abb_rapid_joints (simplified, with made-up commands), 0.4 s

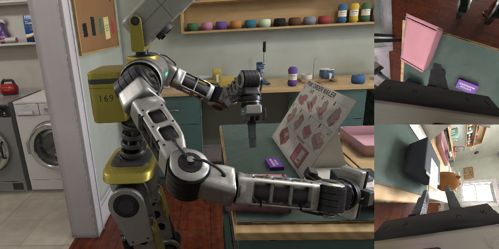R joints 37 53 -41 65 137 -40 6, 610 -331 971, 72 63 -29, 22 20 96, 40. L joints 59 7 -62 100 64 -96 79, 381 -85 1007, 0 -34 -94, 0 94 -34, 0. Torso joints 479. Base. Camera 196 -1027 1375, -2 95 -30, 100 1 -5
T_ROB_R: MoveAbsJ [37.4,52.5,-40.9,64.6,137.0,-39.9,5.6], v10, fine, tool0;
T_ROB_R: g_MoveTo 39.9;
T_ROB_L: MoveAbsJ [58.9,6.9,-61.7,100.0,64.3,-96.2,79.4], v10, fine, tool0;
T_ROB_L: g_MoveTo 0.0;
Set_torso [478.7];
Set_base [0.0,0.0,0.0];

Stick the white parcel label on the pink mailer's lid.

T_ROB_R: MoveAbsJ [37.2,40.6,-33.2,49.8,142.2,-47.7,-10.0], v150, fine, tool0;
T_ROB_R: g_MoveTo 17.0;
T_ROB_L: MoveAbsJ [58.9,6.9,-61.7,100.2,64.3,-96.2,79.4], v10, fine, tool0;
Set_base [0.3,0.0,0.0];
